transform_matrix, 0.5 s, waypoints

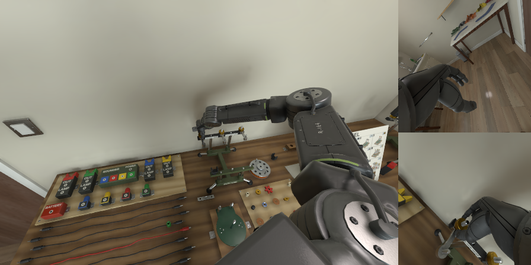R 590 -324 1020, 0 0 -100, 99 -15 0, 16, tips 12 20 104, 13 59 105, 6 38 53, -9 35 47, -18 35 43. L 469 685 1109, -1 0 -100, 8 -100 0, 44, tips 12 -11 105, 20 -67 105, 6 -68 105, -8 -34 55, -18 -33 50. Base. Head -30 43. Camera 126 -41 1543, 63 -37 -68, -51 -86 0
right matrix: 0.152 0.988 -0.002 0.590 0.988 -0.152 -0.003 -0.324 -0.003 -0.002 -1.000 1.020; gripper: 0.016; thumb: 0.012 0.020 0.104; index: 0.013 0.059 0.105; middle: 0.006 0.038 0.053; ring: -0.009 0.035 0.047; little: -0.018 0.035 0.043
left matrix: 0.997 0.080 -0.010 0.469 0.080 -0.997 0.001 0.685 -0.010 -0.002 -1.000 1.109; gripper: 0.044; thumb: 0.012 -0.011 0.105; index: 0.020 -0.067 0.105; middle: 0.006 -0.068 0.105; ring: -0.008 -0.034 0.055; little: -0.018 -0.033 0.050
base: 0.000 0.000 0.000
head: -0.531 0.752

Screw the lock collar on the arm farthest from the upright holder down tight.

right matrix: -0.569 0.822 -0.008 0.591 0.822 0.569 -0.008 -0.325 -0.002 -0.011 -1.000 1.020; gripper: 0.021; thumb: 0.012 0.016 0.104; index: 0.013 0.062 0.105; middle: 0.006 0.037 0.053; little: -0.018 0.034 0.044
left matrix: 0.997 0.071 0.000 0.469 0.071 -0.997 0.008 0.685 0.000 -0.008 -1.000 1.109
head: -0.530 0.752
